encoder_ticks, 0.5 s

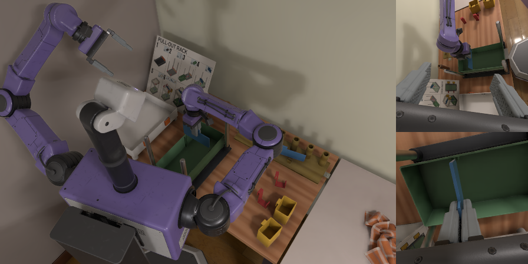R joints 98 24 84 95 -50 -105 31, 481 -29 167, -1 0 -100, -95 30 1, 8. L joints 137 63 91 96 110 109 -112, 403 188 547, 12 -70 -71, -73 42 -54, 94. Torso joints 705. Base. Camera -278 -378 1186, 58 26 -77, 35 -94 -5
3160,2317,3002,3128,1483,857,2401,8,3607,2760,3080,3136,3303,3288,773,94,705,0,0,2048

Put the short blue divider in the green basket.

3152,2319,2998,3130,1469,868,2396,0,3607,2760,3080,3136,3303,3288,773,94,705,0,0,2048
